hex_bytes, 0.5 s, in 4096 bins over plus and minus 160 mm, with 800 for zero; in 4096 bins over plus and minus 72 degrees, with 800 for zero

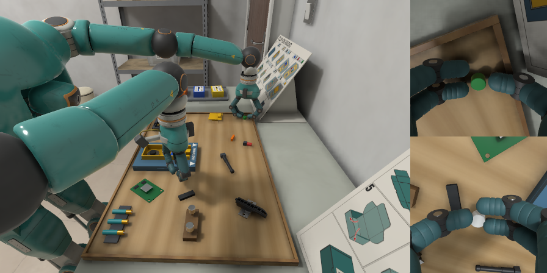R -72 370 413, 0 100 0, -43 1 90, 6, tips 0 -14 129, 12 6 130, -12 12 131. L 154 416 792, 0 100 -1, 91 0 -42, 17, tips 0 18 129, 12 -16 131, -12 -17 130. Base. Camera 430, -1 54 84, 100 2 0

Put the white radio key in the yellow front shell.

7B9DB48097F57FD3FAF9E800800800800800800800800800800800800800800800DD5800800800800800800800800800800800800
